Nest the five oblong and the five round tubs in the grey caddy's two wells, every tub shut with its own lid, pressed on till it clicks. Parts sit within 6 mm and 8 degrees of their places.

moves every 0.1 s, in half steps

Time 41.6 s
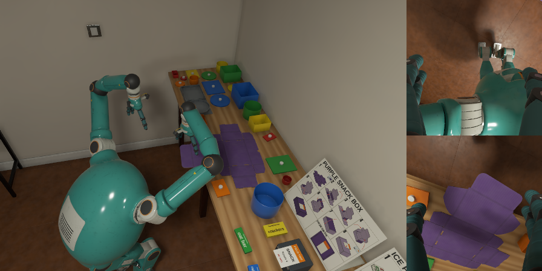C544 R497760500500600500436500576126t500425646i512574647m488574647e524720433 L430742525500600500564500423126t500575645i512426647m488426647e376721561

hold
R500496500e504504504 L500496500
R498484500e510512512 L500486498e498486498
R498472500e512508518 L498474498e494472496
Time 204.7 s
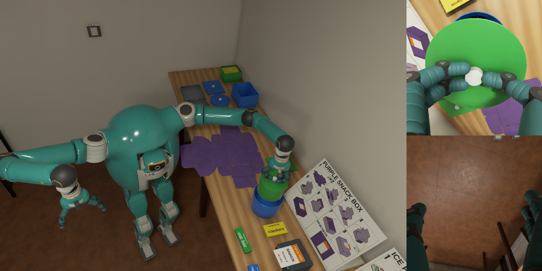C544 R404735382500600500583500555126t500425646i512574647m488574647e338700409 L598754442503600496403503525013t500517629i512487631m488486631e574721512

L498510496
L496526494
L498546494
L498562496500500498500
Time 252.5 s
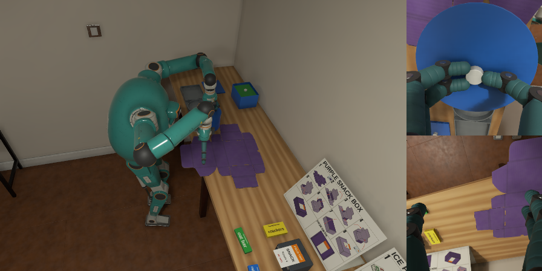C544 R515735469500600500496500600126t500425646i512574647m488574647e458700427 L528771585505600502404506474013t500517630i512487632m488488632e512724658

L485490552
L483490564502500500500
L479490576
L477492588
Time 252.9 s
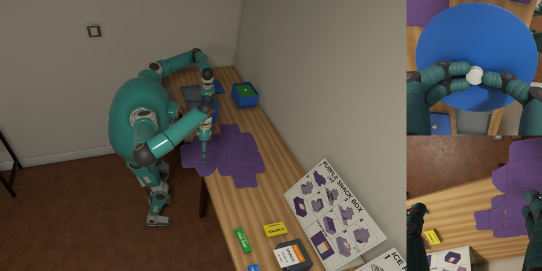C544 R515735469500600500496500600126t500425646i512574647m488574647e458700427 L525769599506600503404506474013t500517630i512487632m488488632e504722670

L475494594
L473496596
L473498596500500500500
L475498596
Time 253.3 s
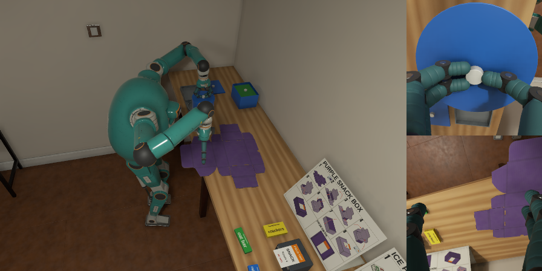C544 R515735470500600500496500600126t500425646i512574647m488574647e458700427 L519769620506600502404507474013t500517630i512487632m488488632e485720687

L475498592
L477498584
L483504564
L490516538
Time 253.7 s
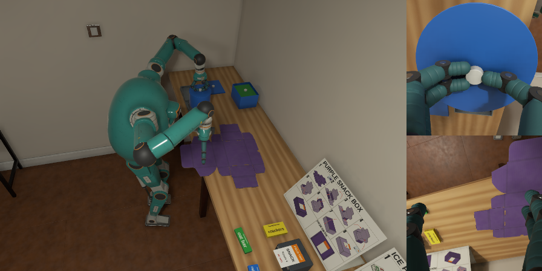C544 R514735470500600500496500600126t500425646i512574647m488574647e458700427 L514770638506600502404507474013t500517630i512487632m488488631e464714696

L496528518
L498538508
L498538502
L500530498
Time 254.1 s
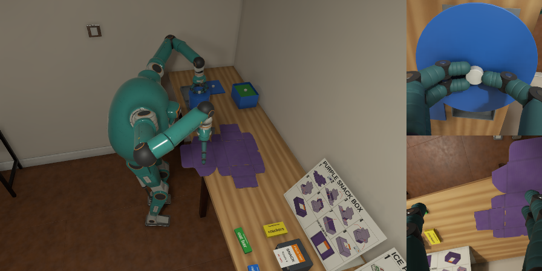C544 R515735469500600500496500600126t500425646i512574647m488574647e458700427 L514777641506600502404506474013t500517630i512487632m488488631e462715697

L500518498
L500510500
L500504500
hold
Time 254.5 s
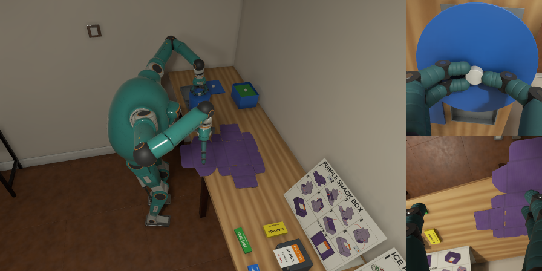C544 R515735469500600500496500600126t500425646i512574647m488574647e458700427 L514781641507600502404507474013t500517630i512487632m488487631e463717697

hold
Lt500489494i500511492m500511493
L496500498t500496498i500504498m500504498
L496496498t500501500i500499500m500499500
L498488500t500503500i500498500m500498500
L500470502500502500500t500504500i500497500m500497500
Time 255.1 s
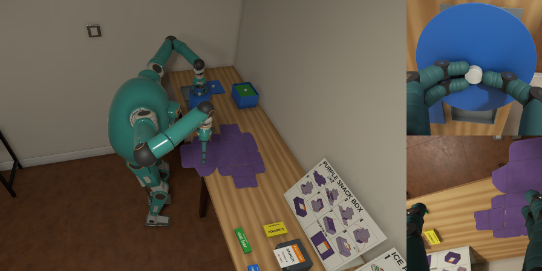C544 R515735470500600500496500600126t500425646i512574647m488574647e458700427 L514781641506600502404507474015t500518630i512486632m488486632e462716697

L502458508500506500500t500505500i500496500m500496500
L508470524498516502500t500511501i500487499m500487499
L516488538498526502500t500513501i500485499m500485499
L521500548500532502500t500509500
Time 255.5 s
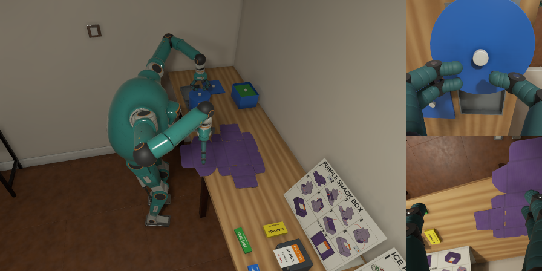C544 R515735469500600500496500600126t500425646i512574647m488574647e458700427 L516774646506600501401506486036t500529631i512476631m488476631e459713698

L521504552500534502500t500504500
L521504554500536500500
L521504554500536500500
L523504552500536502500t500499499
